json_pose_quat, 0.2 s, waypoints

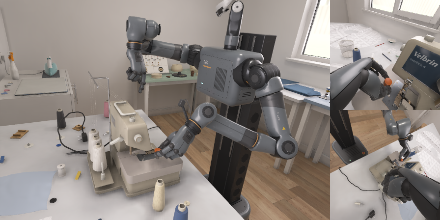R 520 -89 1068, 22 -52 -83, -16 82 -55, 0, tips 35 77 95, 30 110 121, 6 40 65, -13 38 60. L 521 198 873, 50 -52 -69, -60 -78 16, 6, tips 17 -31 123, 25 -62 125, 6 -45 64, -14 -43 56. Base. Camera 849 767 1312, -47 -79 -38, -87 49 6
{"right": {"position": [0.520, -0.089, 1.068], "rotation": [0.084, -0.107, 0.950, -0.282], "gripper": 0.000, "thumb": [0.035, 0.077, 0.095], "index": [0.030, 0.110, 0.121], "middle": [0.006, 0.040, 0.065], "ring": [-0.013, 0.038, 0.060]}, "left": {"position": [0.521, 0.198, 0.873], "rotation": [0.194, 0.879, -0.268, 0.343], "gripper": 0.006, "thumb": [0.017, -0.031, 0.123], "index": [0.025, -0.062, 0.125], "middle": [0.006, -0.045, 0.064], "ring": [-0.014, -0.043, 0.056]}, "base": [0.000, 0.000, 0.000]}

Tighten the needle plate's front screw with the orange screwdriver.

{"right": {"position": [0.520, -0.089, 1.067], "gripper": 0.001, "thumb": [0.035, 0.077, 0.094], "index": [0.029, 0.110, 0.121], "middle": [0.006, 0.040, 0.066]}, "left": {"position": [0.520, 0.195, 0.873], "rotation": [0.183, 0.888, -0.239, 0.349], "gripper": 0.000, "thumb": [0.019, -0.043, 0.120], "index": [0.024, -0.052, 0.121]}}
